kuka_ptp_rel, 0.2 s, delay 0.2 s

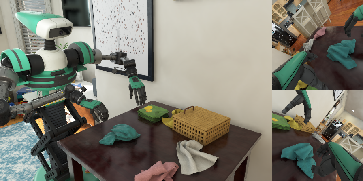R joints 65 38 -84 129 6 -70 72, 440 35 857, 31 16 -94, 85 38 35, 37, tips 15 20 124, 21 72 126, 4 72 125, -12 73 122, -28 75 109. L joints 45 78 -38 123 71 -58 17, 480 257 903, 0 0 -100, -90 43 0, 96, tips 15 12 123, 21 -106 124, 4 -106 125, -13 -107 122, -28 -104 102. Torso joints 210. Camera 1264 -603 1352, -63 71 -32, 75 66 -3

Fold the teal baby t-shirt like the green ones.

R: PTP_REL {A1 -2.07, A2 0.63, A3 -1.54, A4 -1.28, A5 -7.23, A6 5.06, A7 1.78}
R: GRIP(35.5)
R: SET_thumb({thumb_x 0.2, thumb_y -1.0, thumb_z -0.3})
R: SET_index({index_x 0.0, index_y 1.2, index_z -0.2})
R: SET_middle({middle_x 0.0, middle_y 0.6, middle_z -0.5})
L: PTP_REL {A1 -0.03, A2 0.04, A3 -0.01, A4 0.05, A5 -0.03, A6 0.03, A7 0.04}
